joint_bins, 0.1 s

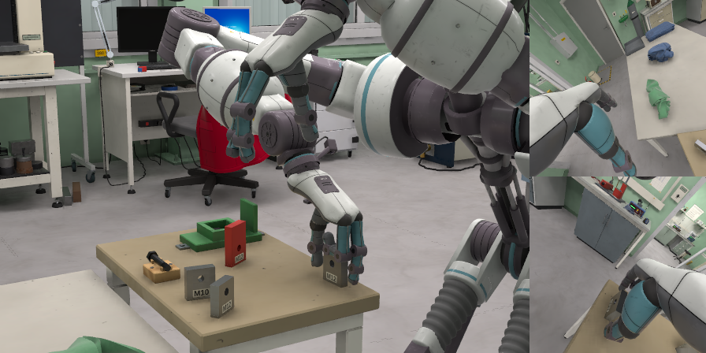R joints -27 136 61 127 99 -34 1, 573 -4 35, 0 0 -100, 24 97 0, 53, tips 22 8 154, 21 108 155, 8 55 93. L joints 133 32 -64 87 65 -98 48, 860 109 319, 0 0 -100, -100 0 0, 119, tips 22 14 152, 30 -130 154, 6 -130 154. Torso joints 287. Camera 1656 807 524, -72 -65 -24, -67 74 0

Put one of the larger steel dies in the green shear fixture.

128 128 128 128 128 128 128 114 128 128 128 128 128 128 128 128 128 128 128 128 128 128 128 128 255 128 128 128 128 128 128 128 128 128 128
